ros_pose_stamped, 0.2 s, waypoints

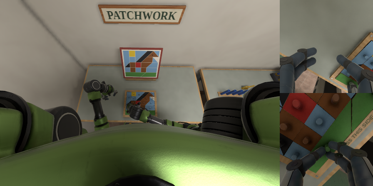R 232 51 838, -4 -5 -100, -76 -64 7, 2, tips 0 -9 145, 12 13 147, -12 6 146. L 354 235 936, -5 11 -99, 39 -91 -12, 42, tips 0 30 145, 12 -28 147, -12 -29 146. Base. Head -2 69. Camera 87 -1 1674, 36 -1 -93, -4 -100 0
right_pose: {position: {x: 0.2323, y: 0.0509, z: 0.8376}, orientation: {x: 0.906, y: -0.422, z: -0.008, w: 0.033}}
right_gripper: {position: 0.0016}
right_thumb: {thumb_x: 0.0000, thumb_y: -0.0095, thumb_z: 0.1454}
right_index: {index_x: 0.0115, index_y: 0.0127, index_z: 0.1472}
right_middle: {middle_x: -0.0115, middle_y: 0.0058, middle_z: 0.1458}
left_pose: {position: {x: 0.3535, y: 0.2345, z: 0.9358}, orientation: {x: -0.978, y: -0.202, z: 0.012, w: 0.058}}
left_gripper: {position: 0.0416}
left_thumb: {thumb_x: 0.0000, thumb_y: 0.0300, thumb_z: 0.1450}
left_index: {index_x: 0.0115, index_y: -0.0284, index_z: 0.1468}
left_middle: {middle_x: -0.0115, middle_y: -0.0289, middle_z: 0.1462}
base: {forward: 0.0000, left: 0.0000, turn_left: 0.000}
head: {pan: -0.037, tilt: 1.199}

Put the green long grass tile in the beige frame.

right_pose: {position: {x: 0.2298, y: 0.0512, z: 0.8353}, orientation: {x: 0.906, y: -0.423, z: 0.028, w: 0.018}}
right_gripper: {position: 0.0005}
right_thumb: {thumb_x: 0.0000, thumb_y: -0.0066, thumb_z: 0.1445}
right_index: {index_x: 0.0115, index_y: 0.0077, index_z: 0.1455}
right_middle: {middle_x: -0.0115, middle_y: 0.0055, middle_z: 0.1452}
left_gripper: {position: 0.0411}
left_thumb: {thumb_x: 0.0000, thumb_y: 0.0301, thumb_z: 0.1450}
left_index: {index_x: 0.0115, index_y: -0.0284, index_z: 0.1461}
left_middle: {middle_x: -0.0115, middle_y: -0.0280, middle_z: 0.1461}
base: {forward: -0.0002, left: -0.0001, turn_left: 0.000}
